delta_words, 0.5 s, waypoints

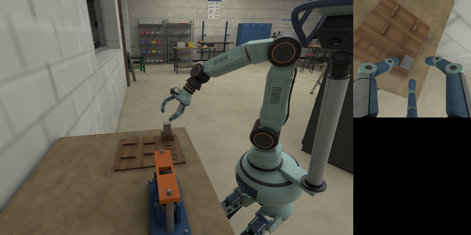R -35 376 855, -59 80 -10, -19 -2 98, 65, tips 0 -40 146, 35 20 147, -35 20 147. Base. Camera 516, 0 41 91, 100 0 0

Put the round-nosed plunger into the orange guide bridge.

R left 15 down 49 away 1 tipnear 1 cw 1 close 1t500500500i500500500m500500500 B500500500
